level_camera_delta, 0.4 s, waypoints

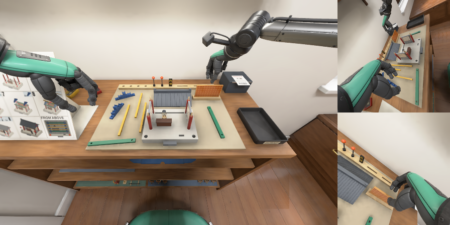R 188 260 450, -2 100 0, -3 0 100, 22, tips 15 28 124, 23 65 125, 7 66 125, -10 40 66, -22 39 60. L -230 200 219, 0 100 1, -76 1 -65, 30, tips 15 -25 125, 24 -69 126, 6 -69 125, -10 -40 66, -21 -39 60. Base. Head 0 33. Camera 389, 0 73 68, 100 0 0

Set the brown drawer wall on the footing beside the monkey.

R502554503499502499501t500500500i500500500m500499500r500500500l500500500 L500500500500500500501t500500500i500500500m500500501r500500500l500500500 B500500500 E500500
